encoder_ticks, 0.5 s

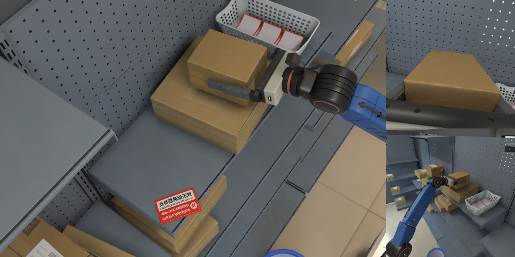R joints -24 4 51 -22 47 -162, 958 158 1433, 97 14 -18, 14 -99 0, 118. Camera 505 724 2279, 40 -37 -84, -79 -61 -11
1772,2095,2629,1803,2587,202,118

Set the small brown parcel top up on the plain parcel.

1773,2080,2675,1793,2555,222,128
